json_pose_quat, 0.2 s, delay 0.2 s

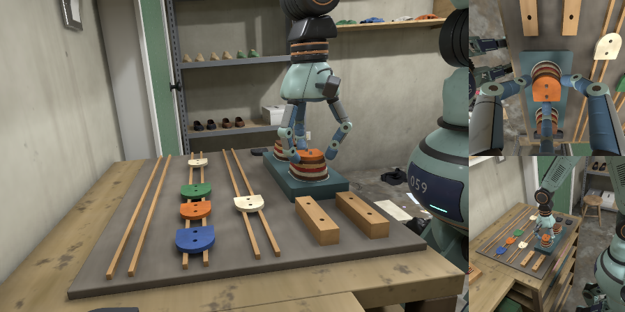R 342 46 82, 1 0 -100, 86 -51 1, 53, tips 0 -36 147, 30 16 147, -30 17 147. Base. Camera 525 537 229, -10 -96 -28, -99 12 -7
{"arm": {"position": [0.342, 0.046, 0.082], "rotation": [0.003, 0.870, 0.493, 0.005], "gripper": 0.053, "thumb": [0.000, -0.036, 0.147], "index": [0.030, 0.016, 0.147], "middle": [-0.030, 0.017, 0.147]}, "base": [0.000, 0.000, 0.000]}

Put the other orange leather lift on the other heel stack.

{"arm": {"gripper": 0.062, "thumb": [0.000, -0.039, 0.147], "index": [0.034, 0.020, 0.147], "middle": [-0.033, 0.019, 0.147]}}
